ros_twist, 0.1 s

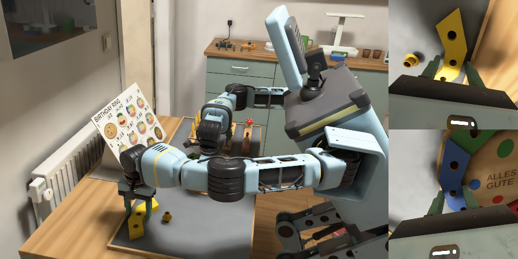R 479 98 55, 0 1 -100, 0 -100 -1, 44. L 668 306 37, -1 0 -100, 100 -7 -1, 60. Base. Camera 331 1111 781, 18 -88 -45, -98 -21 3

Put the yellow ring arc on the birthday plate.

right_twist: {linear: {x: -0.004, y: -0.015, z: -0.012}, angular: {x: 0.00, y: 0.00, z: 0.00}}
right_gripper: {position: 0.034}
left_twist: {linear: {x: 0.001, y: 0.000, z: -0.011}, angular: {x: 0.00, y: 0.00, z: 0.00}}
left_gripper: {position: 0.020}
cmd_vel: {linear: {x: 0.000, y: 0.000}, angular: {z: 0.00}}
